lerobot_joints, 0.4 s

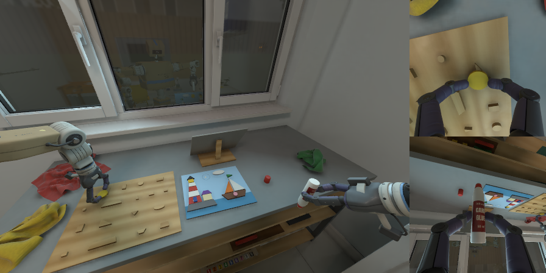R joints 110 65 -98 128 -49 -6 21, 443 -217 192, 51 48 -71, -68 73 0, 19, tips 0 -17 146, 0 19 146. L joints 106 65 -123 77 -70 10 -56, 371 546 15, 0 0 -100, 93 37 0, 31, tips 0 25 130, 0 -23 130. Torso joints 411. Base. Head 14 31. Camera 117 23 543, 83 21 -52, 25 -97 0
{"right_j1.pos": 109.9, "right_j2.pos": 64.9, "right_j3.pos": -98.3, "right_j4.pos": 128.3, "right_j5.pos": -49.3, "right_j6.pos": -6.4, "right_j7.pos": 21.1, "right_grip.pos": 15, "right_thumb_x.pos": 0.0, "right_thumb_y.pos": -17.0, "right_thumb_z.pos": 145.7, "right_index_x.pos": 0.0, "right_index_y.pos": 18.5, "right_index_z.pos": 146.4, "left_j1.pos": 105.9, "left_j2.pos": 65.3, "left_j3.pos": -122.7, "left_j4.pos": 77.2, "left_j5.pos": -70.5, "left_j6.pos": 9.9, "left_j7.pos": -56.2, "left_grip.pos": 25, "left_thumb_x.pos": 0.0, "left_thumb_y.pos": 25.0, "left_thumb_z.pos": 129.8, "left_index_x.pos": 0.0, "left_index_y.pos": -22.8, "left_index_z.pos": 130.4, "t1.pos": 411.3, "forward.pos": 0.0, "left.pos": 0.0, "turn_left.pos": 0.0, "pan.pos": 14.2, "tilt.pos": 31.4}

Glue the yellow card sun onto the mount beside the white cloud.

{"right_j1.pos": 109.9, "right_j2.pos": 64.9, "right_j3.pos": -98.3, "right_j4.pos": 128.3, "right_j5.pos": -49.3, "right_j6.pos": -6.4, "right_j7.pos": 21.1, "right_grip.pos": 3, "right_thumb_x.pos": 0.0, "right_thumb_y.pos": 5.5, "right_thumb_z.pos": 135.0, "right_index_x.pos": 0.0, "right_index_y.pos": -12.0, "right_index_z.pos": 132.0, "left_j1.pos": 108.6, "left_j2.pos": 63.3, "left_j3.pos": -120.0, "left_j4.pos": 79.1, "left_j5.pos": -75.5, "left_j6.pos": 10.0, "left_j7.pos": -48.7, "left_grip.pos": 13, "left_thumb_x.pos": 0.0, "left_thumb_y.pos": 21.3, "left_thumb_z.pos": 128.5, "left_index_x.pos": 0.0, "left_index_y.pos": -17.0, "left_index_z.pos": 128.4, "t1.pos": 411.3, "forward.pos": 0.0, "left.pos": 0.0, "turn_left.pos": 0.0, "pan.pos": 14.2, "tilt.pos": 31.4}
